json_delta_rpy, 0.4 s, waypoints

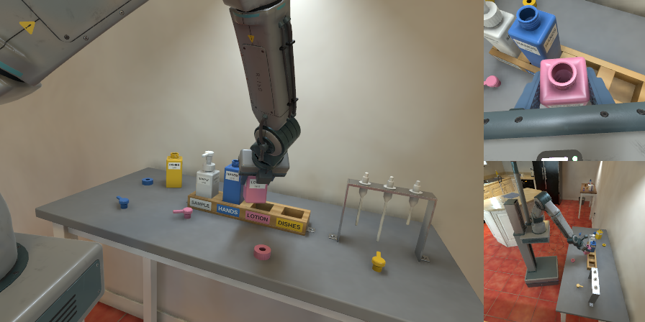R 531 -330 132, 71 16 -68, 22 -98 0, 53. Base. Camera -173 -338 367, 96 7 -26, 9 -99 8

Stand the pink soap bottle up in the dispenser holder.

{"arm": {"position": {"x": 2.3, "y": -3.8, "z": -4.0}, "rotation": {"roll": 1.4, "pitch": -3.4, "yaw": -15.2}, "grip": 0.40}}
